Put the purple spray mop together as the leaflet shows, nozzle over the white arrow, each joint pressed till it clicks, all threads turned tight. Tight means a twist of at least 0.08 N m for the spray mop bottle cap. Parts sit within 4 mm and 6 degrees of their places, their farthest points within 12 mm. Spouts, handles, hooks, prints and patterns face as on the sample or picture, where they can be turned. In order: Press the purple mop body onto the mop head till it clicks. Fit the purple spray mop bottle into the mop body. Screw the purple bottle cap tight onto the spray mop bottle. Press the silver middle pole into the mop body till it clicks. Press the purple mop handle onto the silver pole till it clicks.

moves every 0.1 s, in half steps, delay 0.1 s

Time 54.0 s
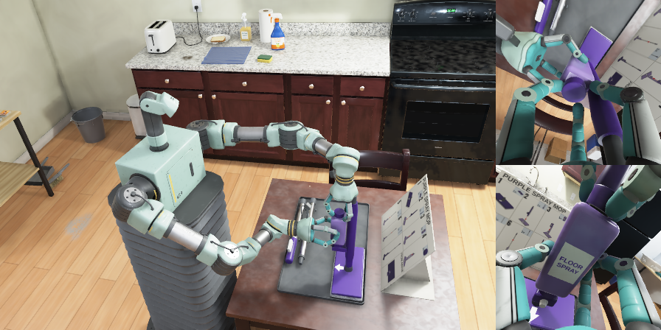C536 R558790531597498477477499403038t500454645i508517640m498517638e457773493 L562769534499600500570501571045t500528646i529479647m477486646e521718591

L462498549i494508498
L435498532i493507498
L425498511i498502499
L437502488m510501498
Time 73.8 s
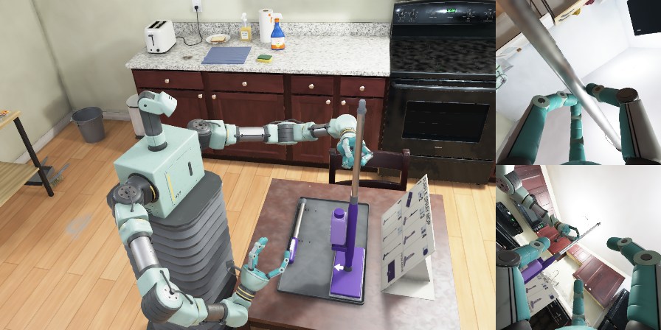C536 R497759490554438558536455418096t500444646i548528646m452528647e419747433 L570715533495497400600499495018t500523645i500488640m488488643e519742629

L490476499t500503500i504499500m499500499
L486474501t500508501i513496503m492497501
Lt500510501i518496505m487496503
L493490507t500506501i519497505m484496504
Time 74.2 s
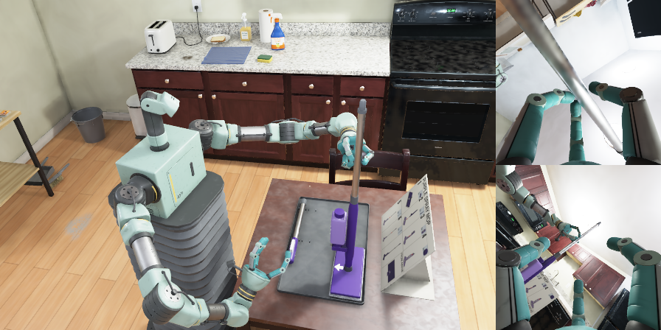C536 R497759490553438558536455418096t500444646i548528646m452528647e418747433 L569711533494498400600499494032t500530646i511485643m482486644e520740630

L499496512t500500501i514499504m489498503
L500498520i509500502m496500501
L499496534
L496496548502500500500
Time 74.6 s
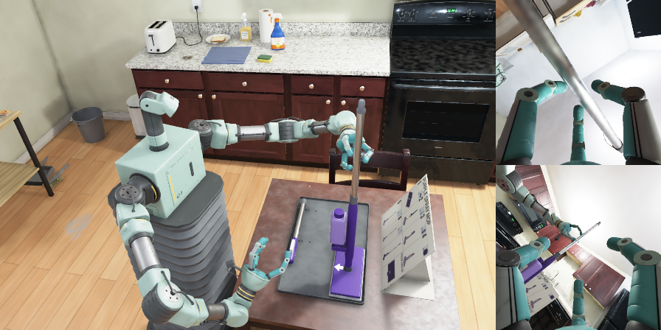C536 R497759489554438558536455418096t500444646i548528646m452528647e418747433 L569711535495498400600499495045t500531647i525485646m472484647e519740632

L492502564506502501500
L489514577512504499500
L482534587520506500500
L478552592528506499500
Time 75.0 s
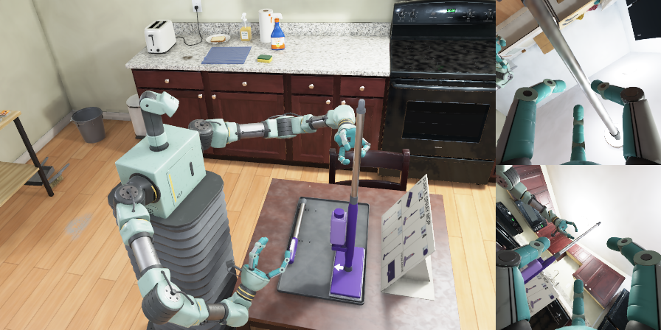C536 R497759490553438558536455418096t500444646i548528646m452528647e418747433 L568714548493504400600500493045t500530647i526485646m473485646e517739641

L470574590538508499500
L462592587546510498500
L454606582552514499500
L451614580554514499500
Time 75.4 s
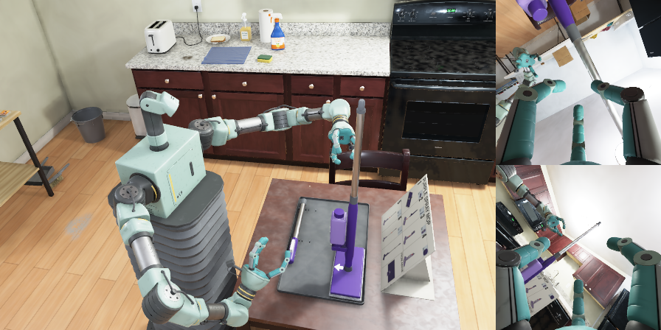C536 R497759490553438558536455418096t500444646i548528646m452528647e418747433 L563729563488528405599502488045t500530647i526485646m473485646e512736653

L451618578556514499500
L451620576558514499500
L451620576558514499500
L451620574556514499500
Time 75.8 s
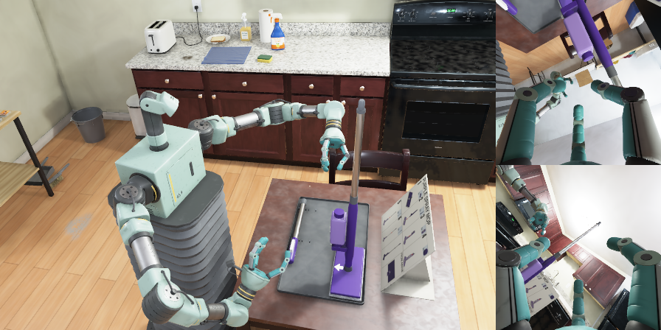C536 R497759490553438558536455418096t500444646i548528646m452528647e419747433 L555751577481557420598506481045t500530647i526485646m473485646e507733661

L452624570556514499500
L452626564554512499500
L453630556554512499500
L455632550552512499500
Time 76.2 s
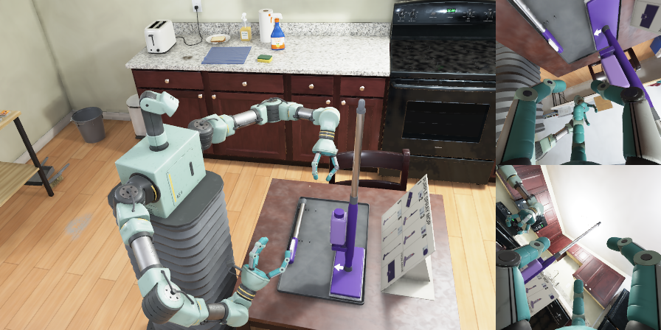C536 R497759490553438558536455418096t500444646i548528646m452528647e419747433 L547774589477579444597513477045t500530647i526485646m473485646e505733665

L456638542550512500500
L456640538548512500500
L457642534546512500500
L457642532546512498500
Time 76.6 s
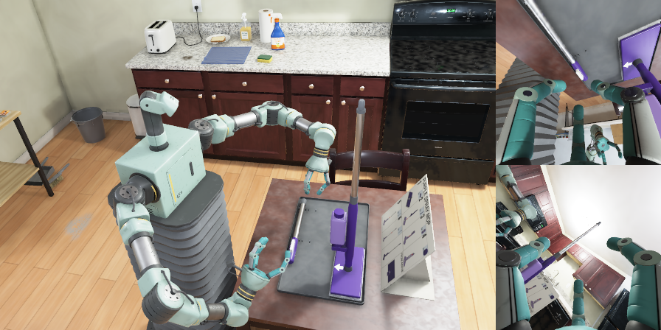C536 R497759490553438558536455418096t500444646i548528646m452528647e419747433 L540798597473592471595520475045t500530647i526485646m473485646e505737663

L459634530544510498500
L461624529542510498500e518534461
L468604523534508499500
L474584520528506499500
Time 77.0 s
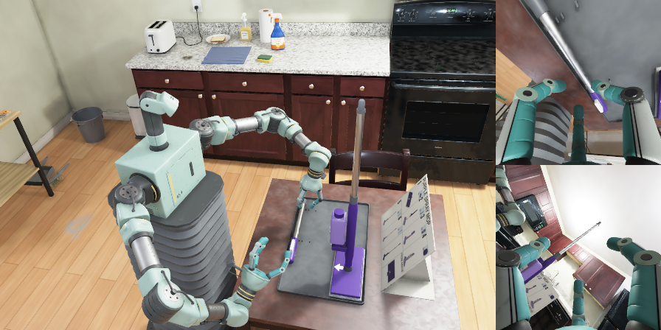C536 R497759490553438558536455418096t500444646i548528646m452528647e419747433 L533821603473596496593526475045t500530647i526485646m473485646e507743658

L481558514520504498500
L485538509514502499500
L491520505
hold
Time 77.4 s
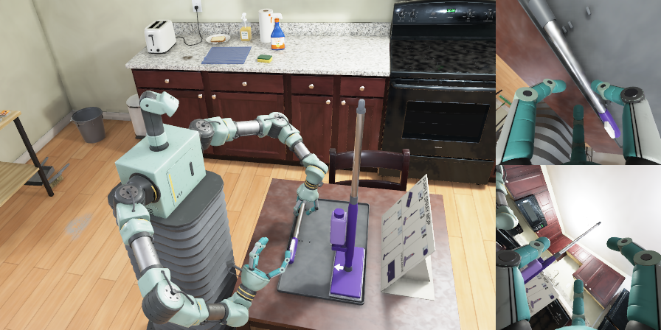C536 R497759490553438558536455418096t500444646i548528646m452528647e419747433 L531830605473596506593528476045t500530647i526485646m473485646e508747655

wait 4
L498496500
L500496500
hold
hold
hold
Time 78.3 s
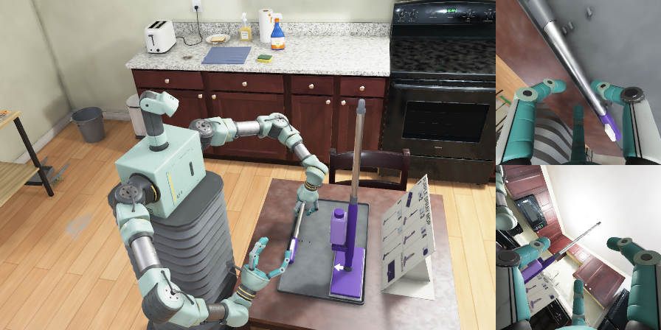C536 R497759490553438558536455418096t500444646i548528646m452528647e419747433 L531830605473596506593528476045t500530647i526485646m473485646e508747655

L494504499500502498500
L492514501
L488532503
L486544503
L482552502
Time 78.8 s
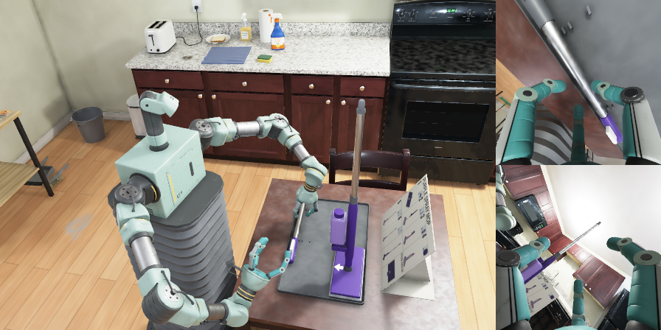C536 R497759490553438558536455418096t500444646i548528646m452528647e419747433 L530833605474596506593527475045t500530647i526485646m473485646e508749654

L484550503
L486538503
L490526503
hold
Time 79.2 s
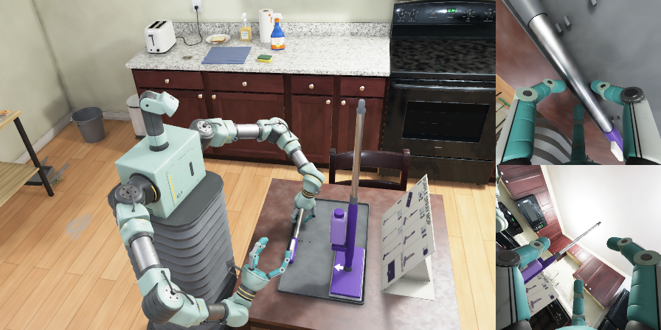C536 R497759490553438558536455418096t500444646i548528646m452528647e419747433 L528842606473596506593527475045t500530647i526485646m473485646e507753653

hold
hold
hold
Lt500491500i493504500m507504500
Lt500488500i490506500m510506500
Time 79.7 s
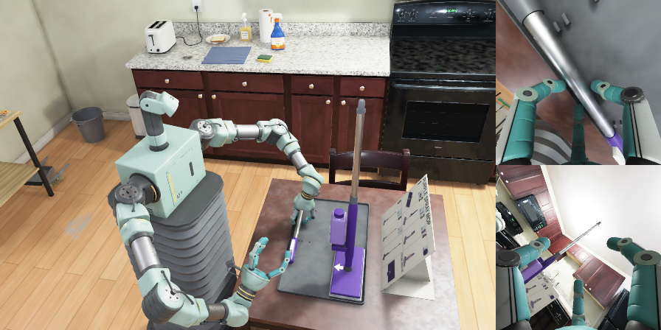C536 R497759490553438558536455418096t500444646i548528646m452528647e419747433 L528843606474596506593527475043t500529647i525485646m474485646e507753653

Lt500488500i490506500m510506500
Lt500499500i493504500m508504500
Lt500483491i481512488m519512488
Lt500467478i465522469m535522469
